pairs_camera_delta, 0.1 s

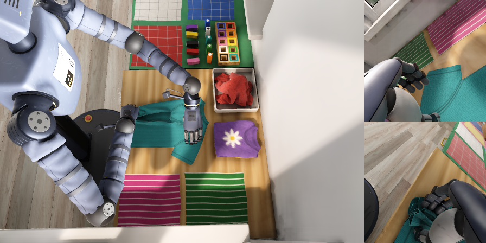R -241 -7 1303, -1 33 94, -8 -94 33, 35, tips 16 29 123, 21 76 126, 4 83 125, -12 81 122, -28 82 110. L 26 57 1235, 0 56 83, -3 -83 56, 50, tips 15 -14 124, 21 -79 125, 4 -79 125, -12 -80 121, -28 -82 109. Base. Camera 1985, 1 -37 -93

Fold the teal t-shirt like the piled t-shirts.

R: position x=-1 y=-1 z=+3 rotation rx=-0.2 ry=+0.0 rz=+0.0 grip=-4 thumb thumb_x=+0 thumb_y=-2 thumb_z=+0 index index_x=+0 index_y=-4 index_z=-1 middle middle_x=+0 middle_y=-6 middle_z=+0 ring ring_x=+0 ring_y=-10 ring_z=+0 little little_x=+0 little_y=-9 little_z=+0 | L: position x=+0 y=+0 z=+0 grip=+1 thumb thumb_x=+0 thumb_y=+0 thumb_z=+0 index index_x=+0 index_y=+0 index_z=+0 ring ring_x=+0 ring_y=+0 ring_z=+0 little little_x=+0 little_y=+0 little_z=+0 | base forward=+0 left=+0 turn_left=+0.0
